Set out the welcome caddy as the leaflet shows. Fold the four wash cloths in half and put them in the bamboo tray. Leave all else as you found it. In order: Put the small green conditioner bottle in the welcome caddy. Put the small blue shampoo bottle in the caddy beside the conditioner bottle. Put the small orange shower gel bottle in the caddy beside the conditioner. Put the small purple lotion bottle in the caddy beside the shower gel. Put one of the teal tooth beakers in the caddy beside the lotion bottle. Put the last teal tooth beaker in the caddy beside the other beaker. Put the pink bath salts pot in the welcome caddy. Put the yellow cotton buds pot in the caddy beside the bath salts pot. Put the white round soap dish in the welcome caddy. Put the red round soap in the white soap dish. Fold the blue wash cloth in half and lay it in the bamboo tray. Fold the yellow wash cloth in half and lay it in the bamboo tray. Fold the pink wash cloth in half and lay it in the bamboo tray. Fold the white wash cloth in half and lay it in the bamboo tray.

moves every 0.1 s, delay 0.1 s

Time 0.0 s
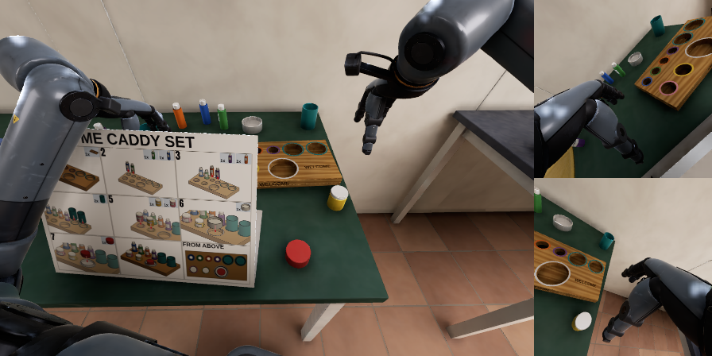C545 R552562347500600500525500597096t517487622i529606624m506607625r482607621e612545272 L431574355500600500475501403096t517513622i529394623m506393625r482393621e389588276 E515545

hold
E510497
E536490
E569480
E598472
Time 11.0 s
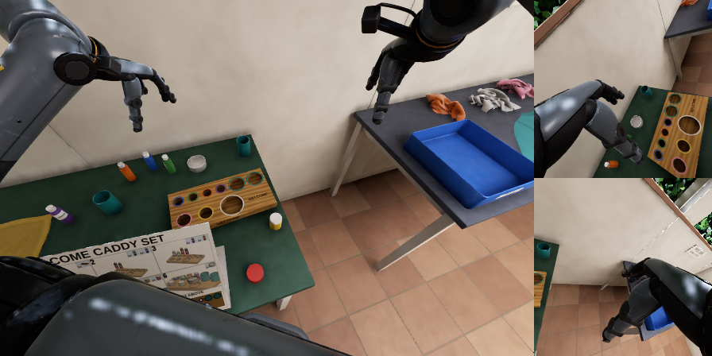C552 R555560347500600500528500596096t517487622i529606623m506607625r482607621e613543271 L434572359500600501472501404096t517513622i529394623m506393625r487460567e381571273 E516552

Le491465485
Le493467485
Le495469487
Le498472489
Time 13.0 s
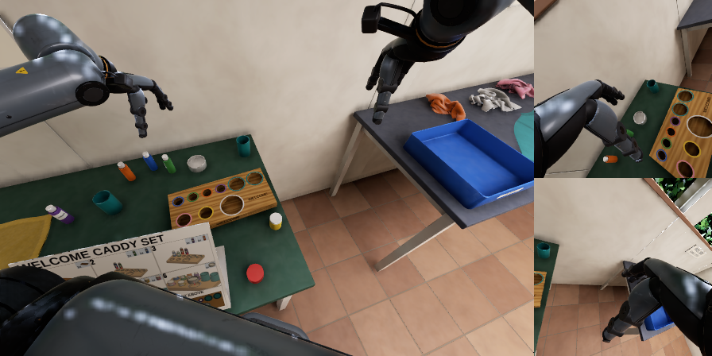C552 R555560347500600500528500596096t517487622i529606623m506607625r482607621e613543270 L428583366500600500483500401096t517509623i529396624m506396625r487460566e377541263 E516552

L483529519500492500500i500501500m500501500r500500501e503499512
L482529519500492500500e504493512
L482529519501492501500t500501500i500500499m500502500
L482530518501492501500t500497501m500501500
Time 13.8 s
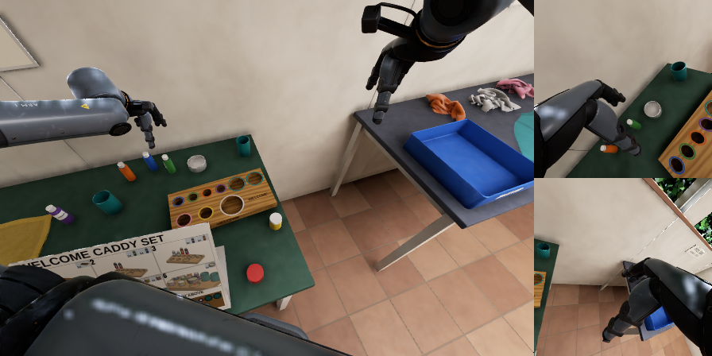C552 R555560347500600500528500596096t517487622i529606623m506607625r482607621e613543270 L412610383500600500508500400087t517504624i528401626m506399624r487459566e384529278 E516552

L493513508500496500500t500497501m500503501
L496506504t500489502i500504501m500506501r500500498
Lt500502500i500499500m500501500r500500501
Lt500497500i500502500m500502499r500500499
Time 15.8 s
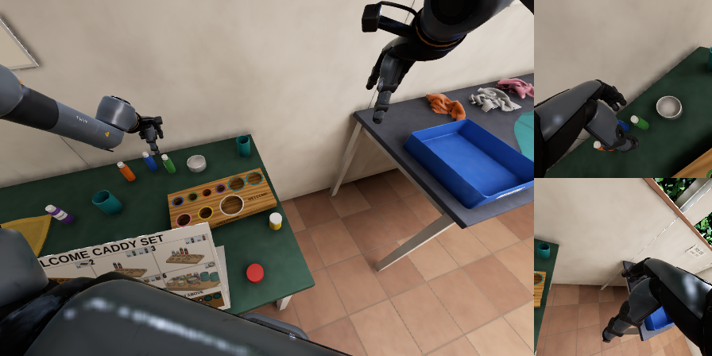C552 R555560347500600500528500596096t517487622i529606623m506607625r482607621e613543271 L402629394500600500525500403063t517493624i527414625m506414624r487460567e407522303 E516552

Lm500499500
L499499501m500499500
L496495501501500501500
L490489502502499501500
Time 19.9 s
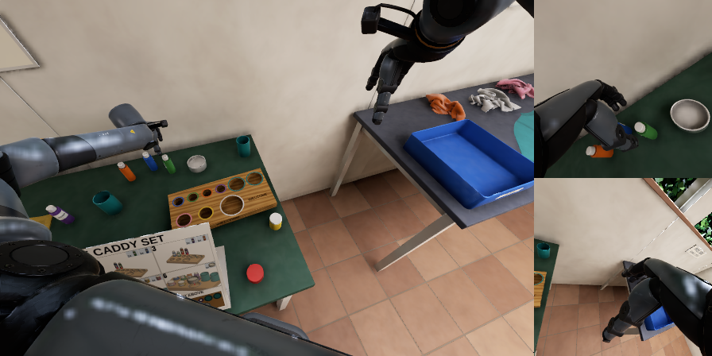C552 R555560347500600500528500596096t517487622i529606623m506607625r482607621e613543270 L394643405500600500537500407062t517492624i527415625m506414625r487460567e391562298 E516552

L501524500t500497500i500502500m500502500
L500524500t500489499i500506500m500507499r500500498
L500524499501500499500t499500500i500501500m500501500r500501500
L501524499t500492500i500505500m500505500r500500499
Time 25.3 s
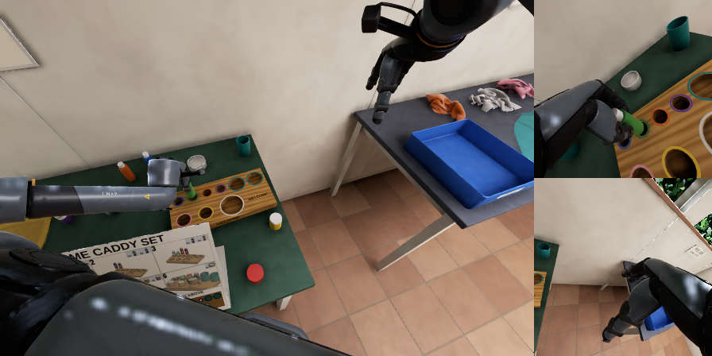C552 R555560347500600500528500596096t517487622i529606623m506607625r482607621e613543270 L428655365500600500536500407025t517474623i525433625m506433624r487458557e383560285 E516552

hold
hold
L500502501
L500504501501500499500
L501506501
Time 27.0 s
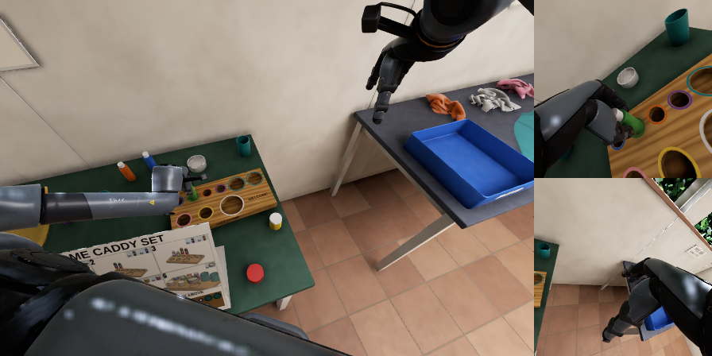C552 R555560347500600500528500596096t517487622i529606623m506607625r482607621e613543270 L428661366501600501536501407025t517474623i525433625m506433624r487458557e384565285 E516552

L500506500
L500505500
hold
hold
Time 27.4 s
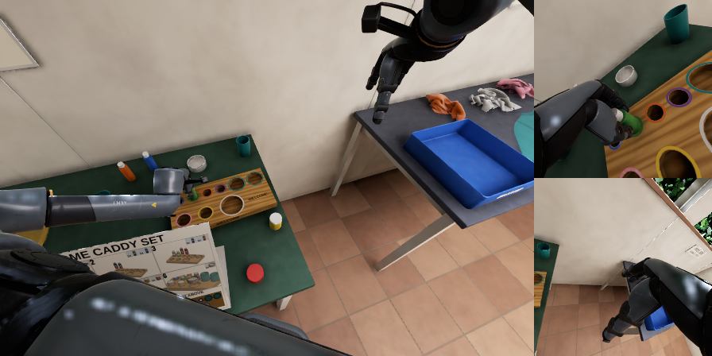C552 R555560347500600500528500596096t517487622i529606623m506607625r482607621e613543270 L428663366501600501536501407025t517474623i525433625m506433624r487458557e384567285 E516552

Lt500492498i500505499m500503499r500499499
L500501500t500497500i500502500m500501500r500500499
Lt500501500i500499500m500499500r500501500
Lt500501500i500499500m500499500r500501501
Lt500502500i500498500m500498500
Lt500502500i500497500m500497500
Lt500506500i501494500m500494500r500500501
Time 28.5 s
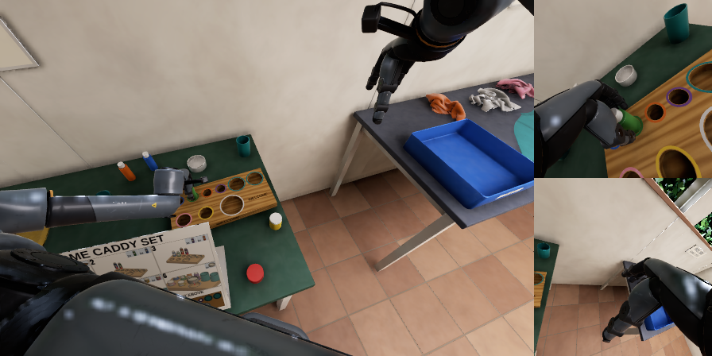C552 R555560347500600500528500596096t517487622i529606623m506607625r482607621e613543270 L428663366501600501536501407046t516485624i526422625m506422624r487459562e384567285 E516552

Li500499500
Lr500500502
hold
hold
L500495500
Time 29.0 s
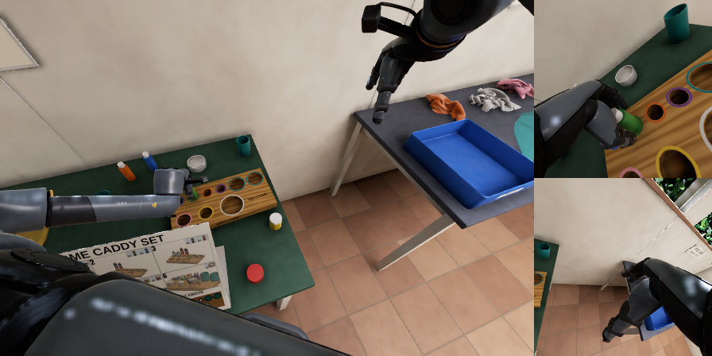C552 R555560347500600500528500596096t517487622i529606623m506607625r482607621e613543270 L428663366501600501536501407048t516486624i526421625m506421624r487460566e384567285 E516552

L500489500
L500483500
L500480500
L500475500
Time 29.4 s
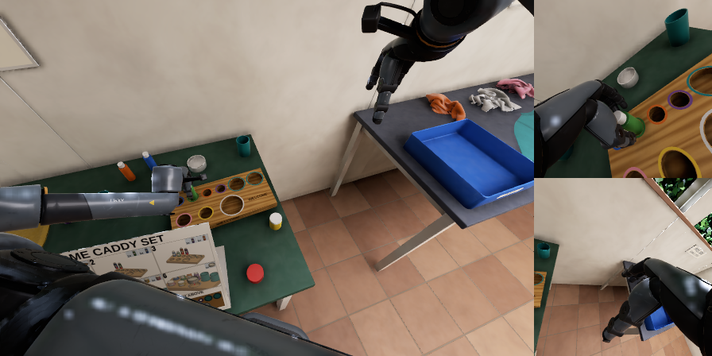C552 R555560347500600500528500596096t517487622i529606623m506607625r482607621e613543270 L428659366500600501536501407048t516486624i526421625m506421624r487460566e384564285 E516552

L500470500
L497469502
L492471505
L484480512
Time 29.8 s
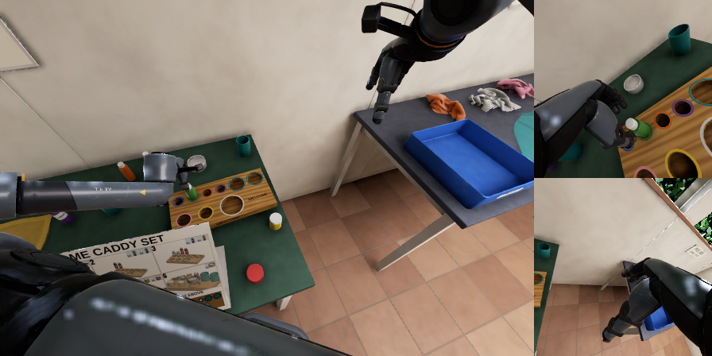C552 R555560347500600500528500596096t517487622i529606623m506607625r482607621e613543270 L427647366501600501536501407048t516486624i526421625m506421624r487460566e382555284 E516552

L476489518
L470496521
L468499522
L468500523
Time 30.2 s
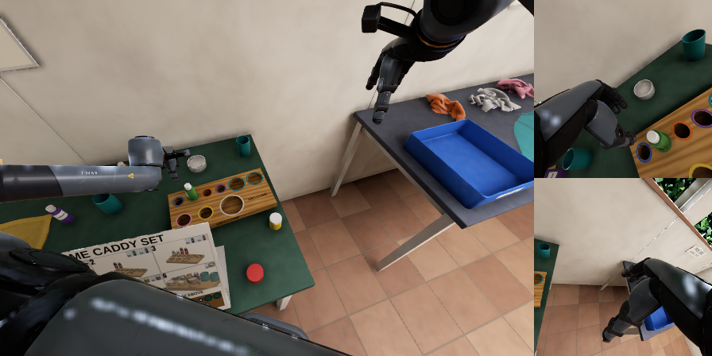C552 R555560347500600500528500596096t517487622i529606623m506607625r482607621e613543270 L418641373501600501536500407048t516486624i526421625m506421624r487460566e382549284 E516552

L468499523m500499500e502499505
L468499523
L467499523
L468500522
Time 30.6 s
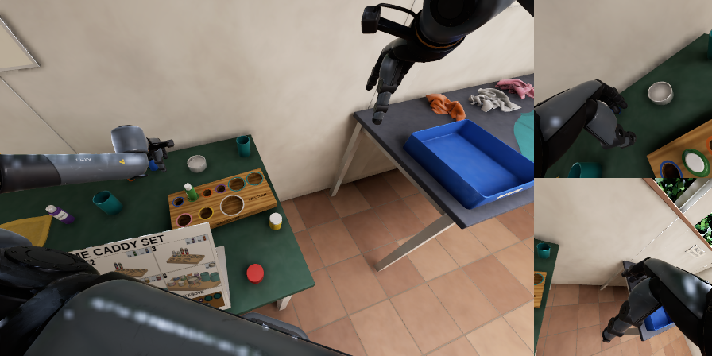C552 R555560347500600500528500596096t517487622i529606623m506607625r482607621e613543270 L402642384501600501536500407049t516486624i526421625m506421624r487460566e383551286 E516552

L468499523i500499500
L468499523
L468499523500500501500
L468499523
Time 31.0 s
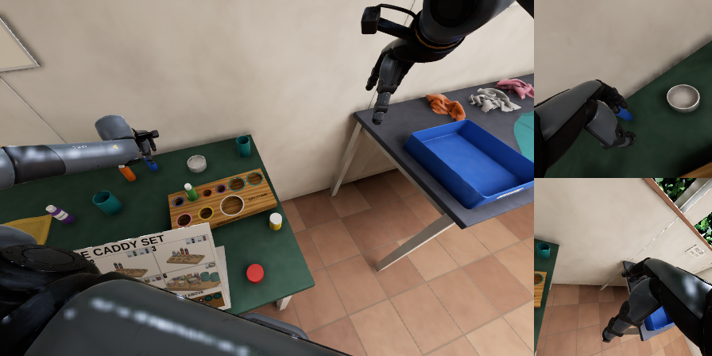C552 R555560347500600500528500596096t517487622i529606623m506607625r482607621e613543270 L388641394501600500536500407049t516486624i527420625m506420624r487460566e385555290 E516552

L469499523
L473502521
L479505519
L486508515
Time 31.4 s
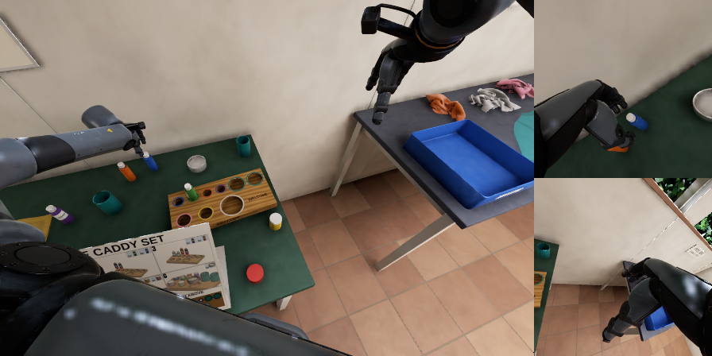C552 R555560347500600500528500596096t517487622i529606623m506607625r482607621e613543270 L377642402501600500536500407049t516486624i527420625m506420624r487460566e388560295 E516552

L491510513
L494511510
L497509508
L498505504
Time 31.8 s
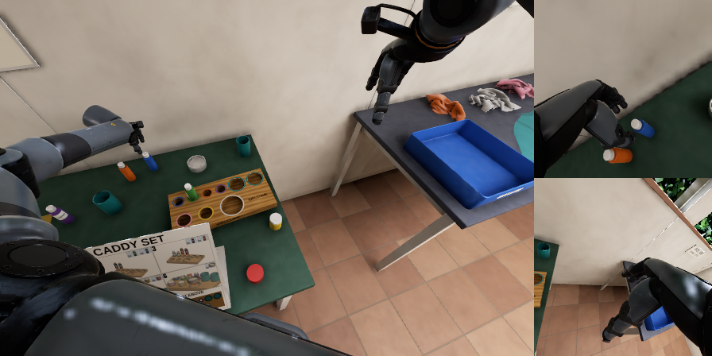C552 R555560347500600500528500596096t517487622i529606623m506607625r482607621e613543270 L373646408501600500536500407049t516486624i527420625m506420624r487460566e394566301 E516552

hold
hold
hold
L500500500
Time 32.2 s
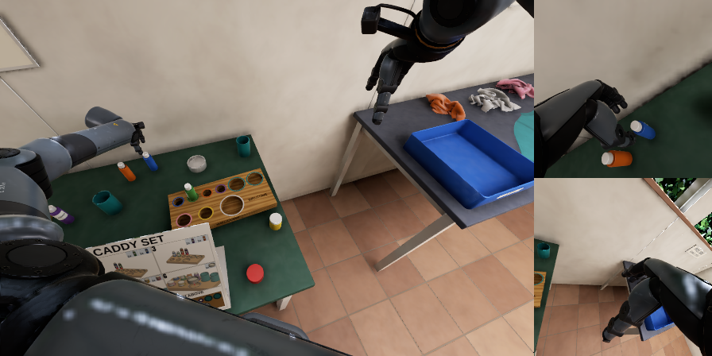C552 R555560347500600500528500596096t517487622i529606623m506607625r482607621e613543270 L372647409500600500536500407049t516486624i527420625m506420624r487460566e396568303 E516552

L500501500
L501507500
L501514500
L501521500
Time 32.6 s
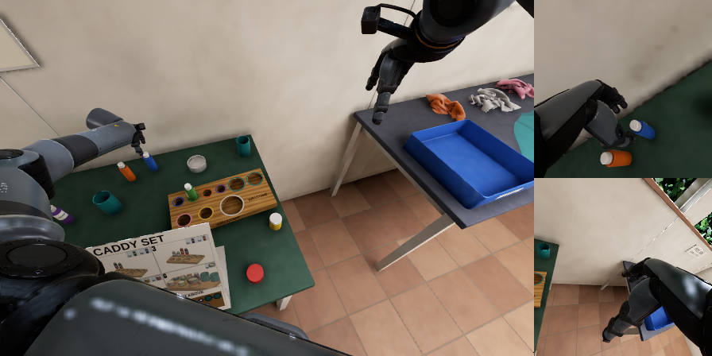C552 R555560347500600500528500596096t517487622i529606623m506607625r482607621e613543270 L372649409500600500536500407049t516486624i527420625m506420624r487460566e396569303 E516552

L501525500i500501500
L501527500
L501526500
L501522500
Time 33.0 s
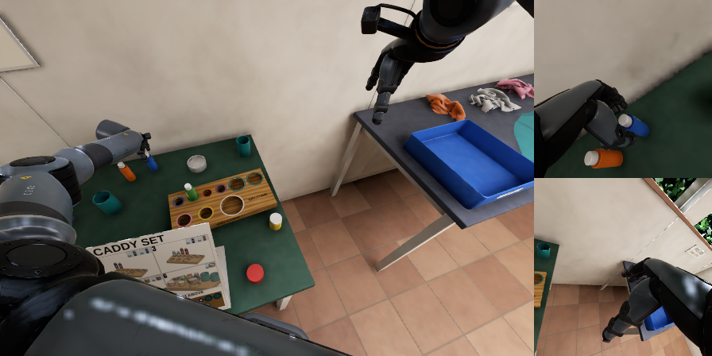C552 R555560347500600500528500596096t517487622i529606623m506607625r482607621e613543270 L372660409500600500536500407049t516486624i526421625m506420624r487460566e402576306 E516552

L501517500
L500509500
hold
hold
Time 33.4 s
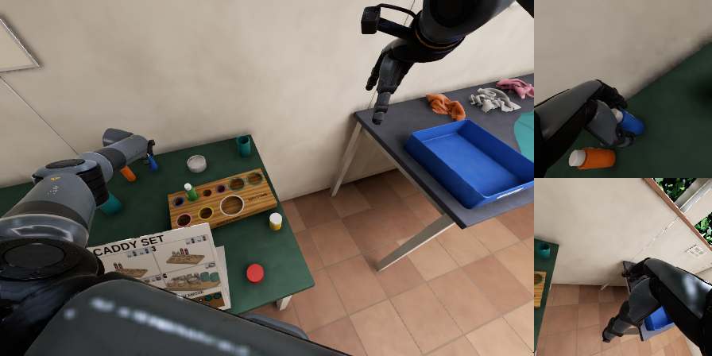C552 R555560347500600500528500596096t517487622i529606623m506607625r482607621e613543270 L373666409500600500536500407049t516486624i526421625m506420624r487460566e410581309 E516552

hold
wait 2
L500499500
L499499500
hold
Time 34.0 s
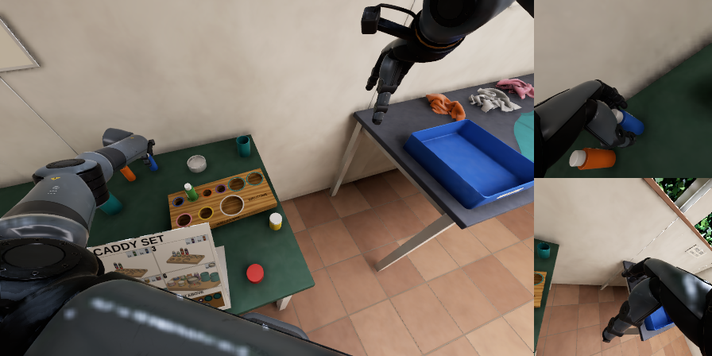C552 R555560347500600500528500596096t517487622i529606623m506607625r482607621e613543270 L373666409500600500536500407049t516486624i526421625m506420624r487460566e410581309 E516552

hold
hold
Lt500494500i499506500m500505500
Lt500489500i499512500m500511500
Lt500488500i499513500m500511500
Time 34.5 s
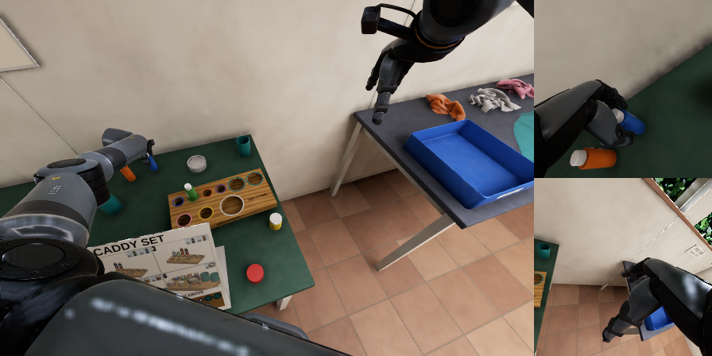C552 R555560347500600500528500596096t517487622i529606623m506607625r482607621e613543270 L372666409500600500536500407038t516481624i526427625m506425624r487460566e410581310 E516552

Lt500489500i499506500m500512500
Lt500497500i499506500m500505500
Lt501500499i500503499m500499500
Lt501495499i500505499m500501499r500500499
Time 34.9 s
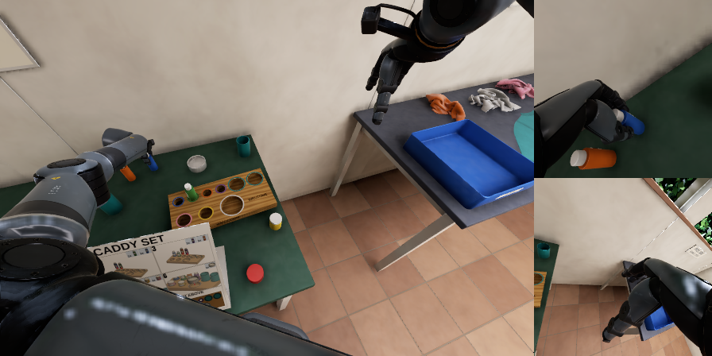C552 R555560347500600500528500596096t517487622i529606623m506607625r482607621e613543270 L372666409500600500536500407027t516477624i525434625m506433625r487460566e410581310 E516552

Lt502489497i500505498m500503498r500500497
Lt501490498m500503499
Lt501493499r500500497
Lt501493499r500500497
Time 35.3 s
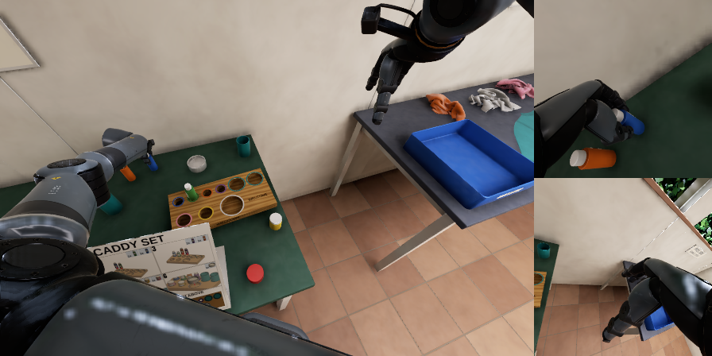C552 R555560347500600500528500596096t517487622i529606623m506607625r482607621e613543270 L372666409500600500536500407025t517475623i525433625m506433624r487460564e410581310 E516552

Lr500500497
Lt501492498r500500497
Lr500500497
hold
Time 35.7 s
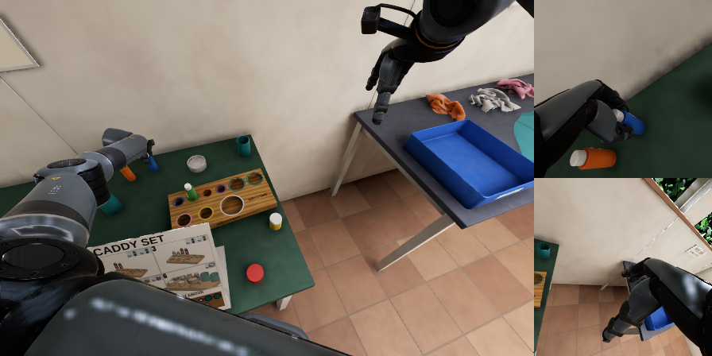C552 R555560347500600500528500596096t517487622i529606623m506607625r482607621e613543270 L372666409500600500536500407025t516475623i525433625m506433624r487460559e410581310 E516552

L500497500r500499498
L500493500
L500489499
L500485499r500499499
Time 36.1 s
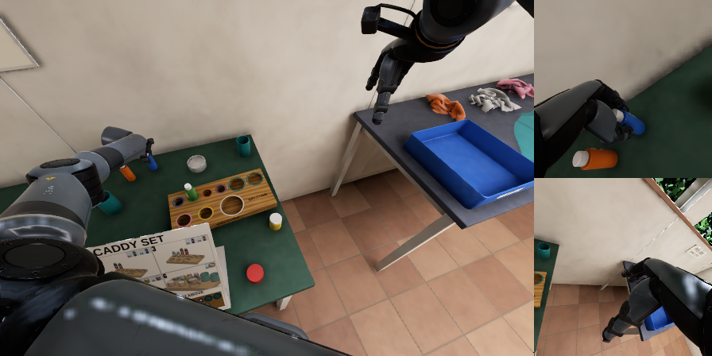C552 R555560347500600500528500596096t517487622i529606623m506607625r482607621e613543270 L372663409500600500536500407025t516475623i525433625m506433624r487459558e407579308 E516552

L500481499e481483493
L501477500
L502476497t501490498i500506499m500504499r500499499
L505477494t501489498i499507499
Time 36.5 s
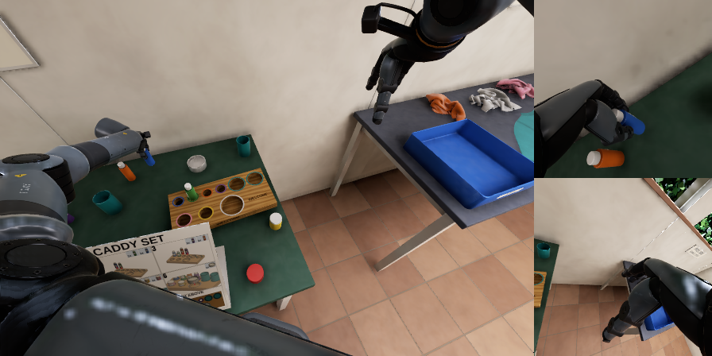C552 R555560347500600500528500596096t517487622i529606623m506607625r482607621e613543270 L373656409500600500536500407025t516475623i525433625m506433624r487458557e401574305 E516552

L510483488
L516490481499500500500
L520496476
L522499475
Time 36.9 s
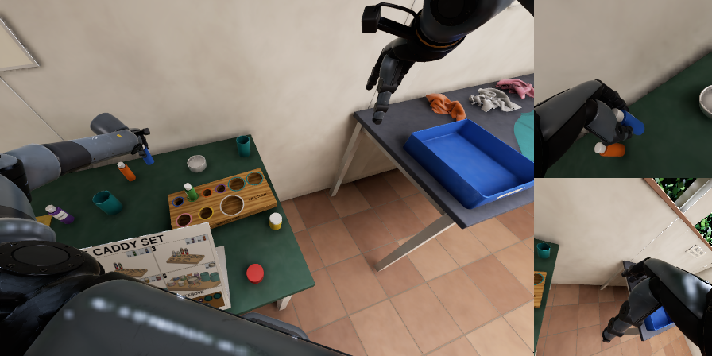C552 R555560347500600500528500596096t517487622i529606623m506607625r482607621e613543270 L378649403499600500537500407025t516475623i525434625m506433624r486457556e392566298 E516552

L523500474
L523500474
L522499474
L522500474
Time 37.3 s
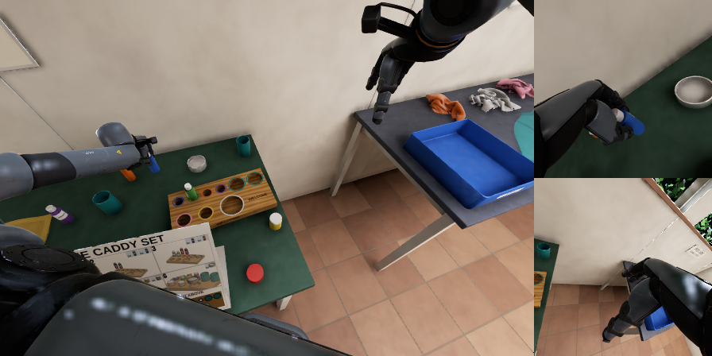C552 R555560347500600500528500596096t517487622i529606623m506607625r482607621e613543270 L387649392499600500536500407025t516475623i525434625m506433624r486457556e386560290 E516552

L522500474
L522500474
L522499474
L522500474
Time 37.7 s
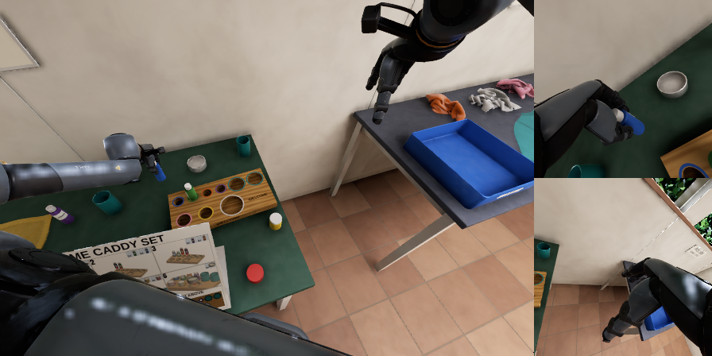C552 R555560347500600500528500596096t517487622i529606623m506607625r482607621e613543270 L397649381499600500536500407025t516475623i525434625m506433624r486457556e382554285 E516552

L523500474
L522499474
L522500475
L521501476
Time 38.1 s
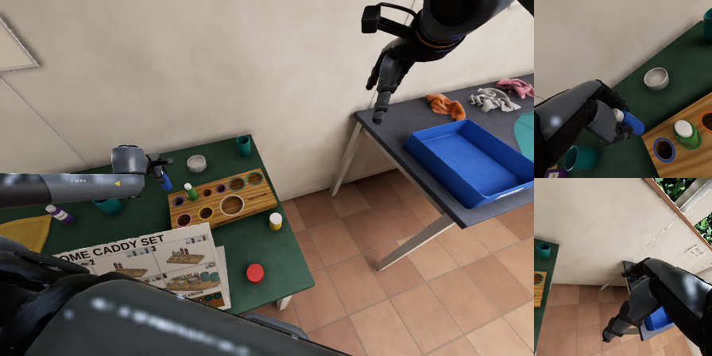C552 R555560347500600500528500596096t517487622i529606623m506607625r482607621e613543270 L408649369499600500536500407025t516475623i525434625m506433624r486457556e381549281 E516552

L518503479
L513506484
L509510489e500504501
L506513494
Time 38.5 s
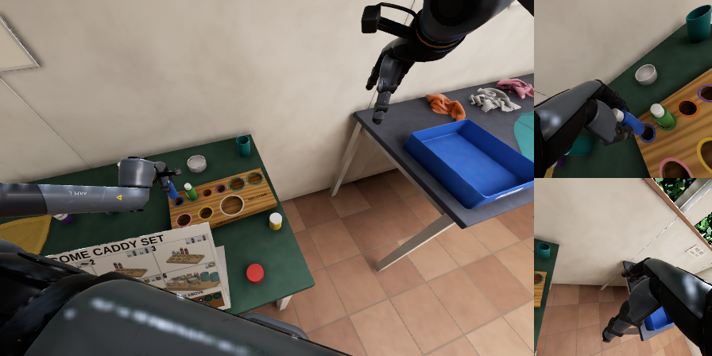C552 R555560347500600500528500596096t517487622i529606623m506607625r482607621e613543270 L414652362500600500536500407025t516475623i525434625m506433624r486457556e380549280 E516552

L502512498
L500511498
L500508499
hold
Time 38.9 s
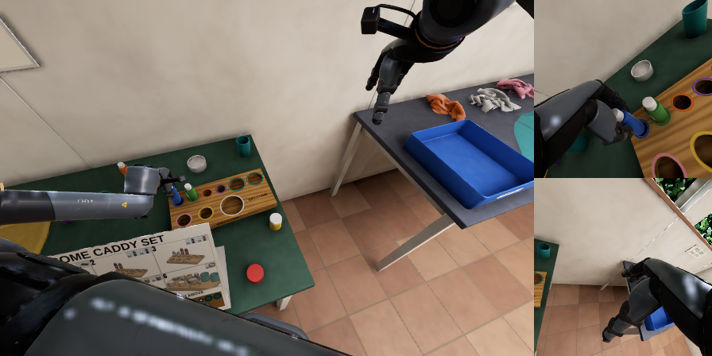C552 R555560347500600500528500596096t517487622i529606623m506607625r482607621e613543270 L414656361500600500536500407025t516475623i525434625m506433624r486457556e380552280 E516552

hold
hold
L501501500501499500500
L501503500502499499500
L501504500
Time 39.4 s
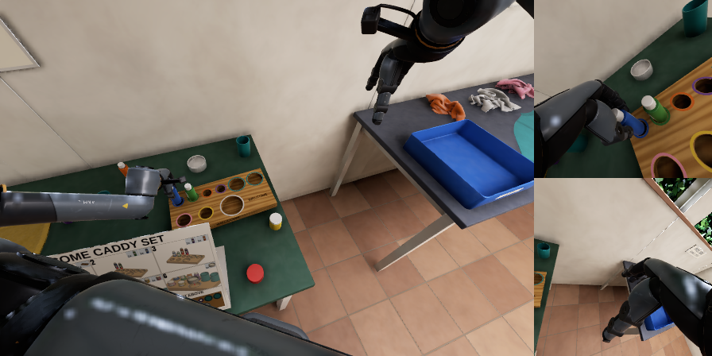C552 R555560347500600500528500596096t517487622i529606623m506607625r482607621e613543270 L415657361500600501537501407025t516475623i525434625m506433624r486457556e380554280 E516552

L500503500
L500503500
L500504500
L500506500
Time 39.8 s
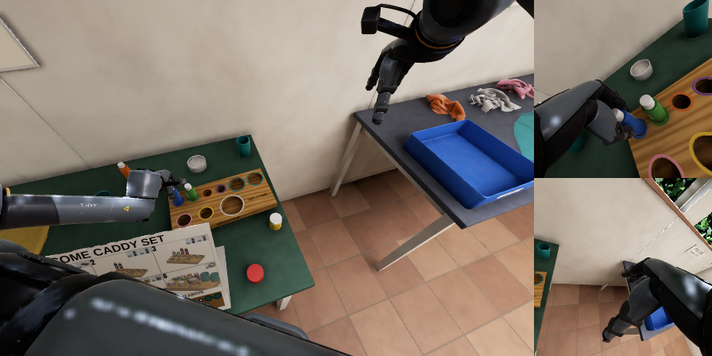C552 R555560347500600500528500596096t517487622i529606623m506607625r482607621e613543270 L415659361501600501537501407025t516475623i525434625m506433624r486457556e380556280 E516552

L500507500
L500507499
L500506499
L500505500
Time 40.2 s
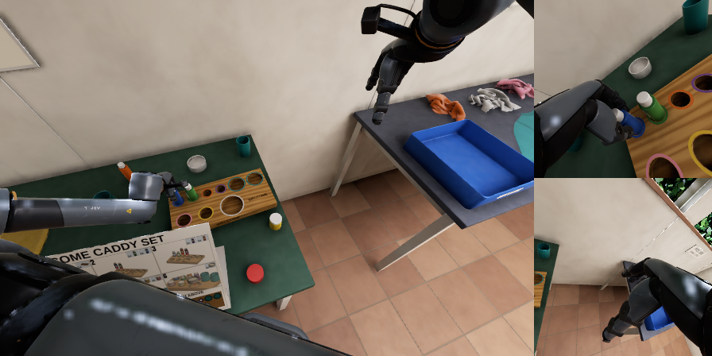C552 R555560347500600500528500596096t517487622i529606623m506607625r482607621e613543270 L415662361501600501537501407025t516475623i525434625m506433624r486457556e381558280 E516552

L500504500
hold
L500502500
hold
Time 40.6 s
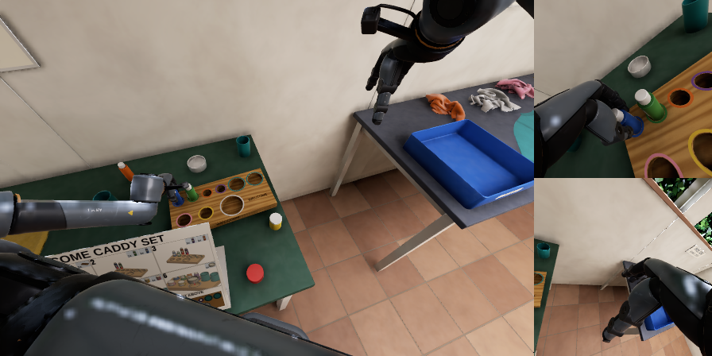C552 R555560347500600500528500596096t517487622i529606623m506607625r482607621e613543271 L414663361500600502537501407025t516475623i525434625m506434624r486457556e381560280 E516552

L500502500500500500500
hold
hold
Lt501492498i500505498
Lt500497500i500502500m500501500
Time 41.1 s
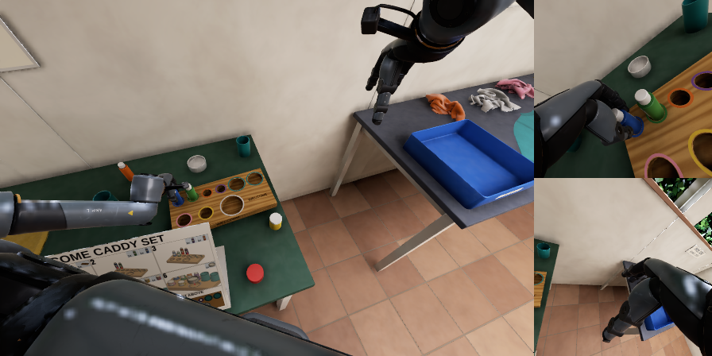C552 R555560347500600500528500596096t517487622i529606623m506607625r482607621e613543271 L414663361500600502537502407025t516475623i525434625m506434624r486457556e381560280 E516552

Lt500501500i500499500m500499500
Lt500501500i500498500m500498500
Lt500501500i500498500m500498500
Lt500502500i500497500m500497500
Lt501505500i501494500m500495500r500501502
Lt501510500i501489500m500490500r500501505
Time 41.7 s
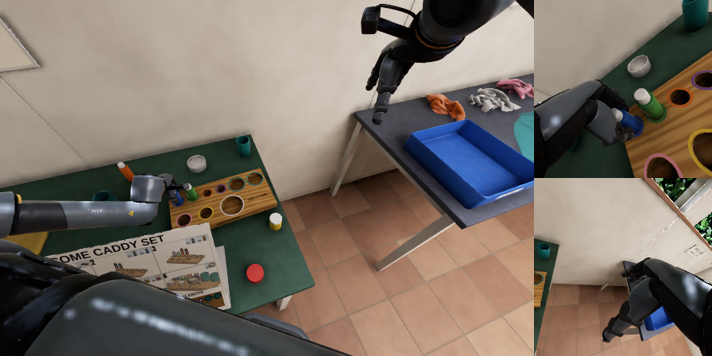C552 R555560347500600500528500596096t517487622i529606623m506607625r482607621e613543270 L415664361500600502537501407031t516478624i526430625m506430624r486457556e381560280 E516552

Lt501507500r500501505
Li500495499r500501505
Lr500501505
Lr500501505
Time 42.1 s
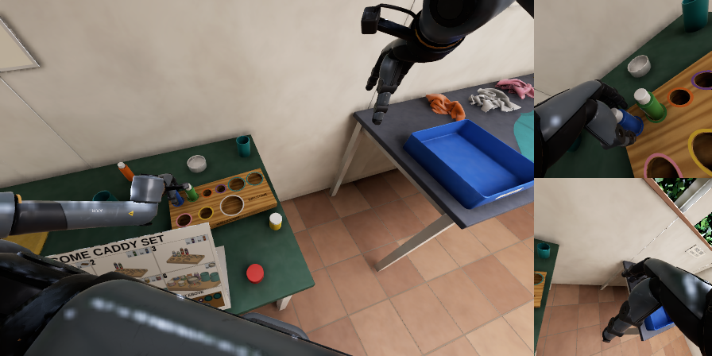C552 R555560347500600500528500596096t517487622i529606623m506607625r482607621e613543270 L414664361500600502537501407048t517485624i526421625m506421624r487458562e381560280 E516552

hold
hold
L500495500
L500489500
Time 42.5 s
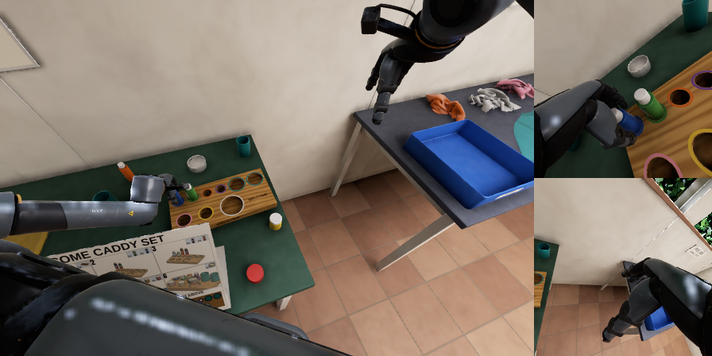C552 R555560347500600500528500596096t517487622i529606623m506607625r482607621e613543270 L415664361500600502537501407048t517486624i527421624m506421624r487459566e381560280 E516552

L500484500
L500480500
L501475500
L500470500
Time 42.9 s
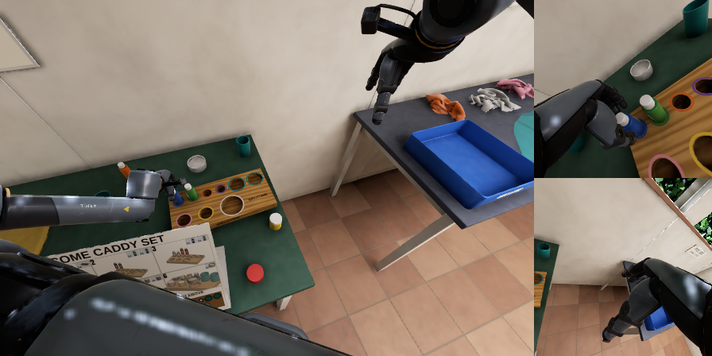C552 R555560347500600500528500596096t517487622i529606623m506607625r482607621e613543270 L415656361500600502537501407048t517486624i527421624m506421624r487459566e380552280 E516552

L496469502
L491472504
L481481509
L472490513
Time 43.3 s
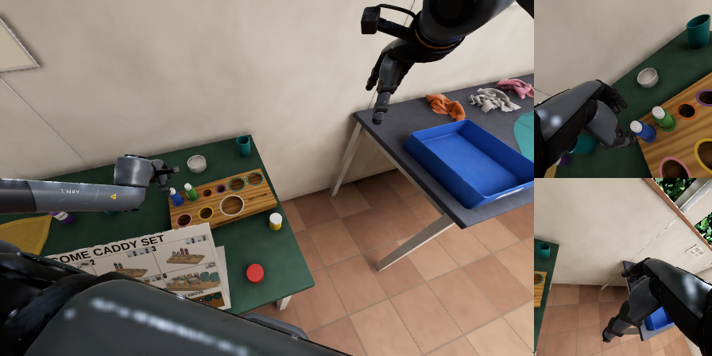C552 R555560347500600500528500596096t517487622i529606623m506607625r482607621e613543270 L412644362500600502537502407048t517486624i527421624m506421624r487459566e381540279 E516552

L466496516499499500500
L465499517
L465499517
L465499517m500499500
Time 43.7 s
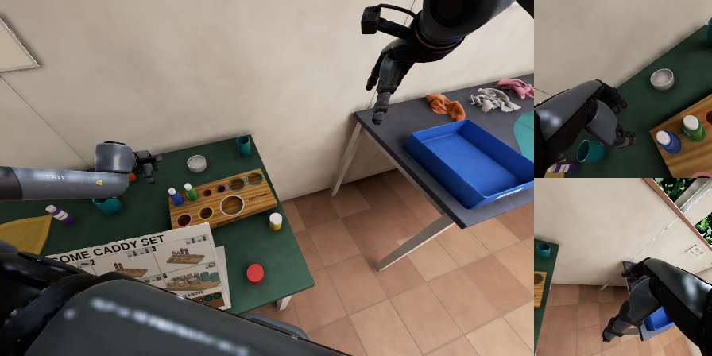C552 R555560347500600500528500596096t517487622i529606623m506607625r482607621e613543270 L398642369501600501538500407048t517486624i527421624m506421624r487459566e381539279 E516552

L464499517500499501500
L464499517
L464499518500499500500
L464499517500499500500t500501500
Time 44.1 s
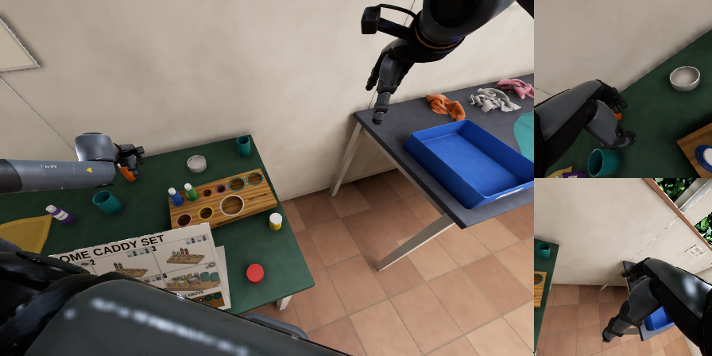C552 R555560347500600500528500596096t517487622i529606623m506607625r482607621e613543270 L384642376500600500538500408049t517486624i527421624m506420624r487459566e381542280 E516552

L465499517
L465499517500499501500
L464498518
L465499517500499501500
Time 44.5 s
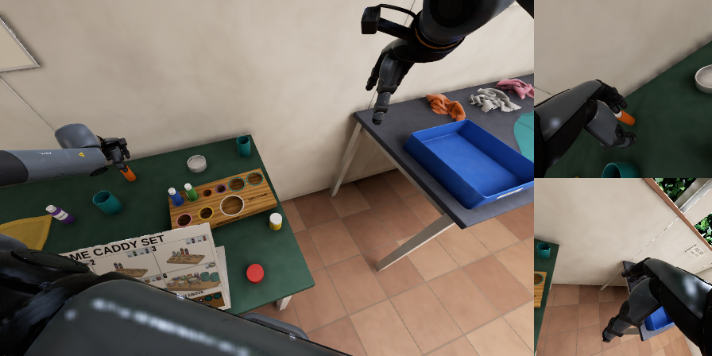C552 R555560347500600500528500596096t517487622i529606623m506607625r482607621e613543270 L369641383500600500540500408050t517486624i527421624m506420624r487459566e381547283 E516552

L470502516e506516516
L476505515e508517515
L484508514e509517514
L490510512e509518514
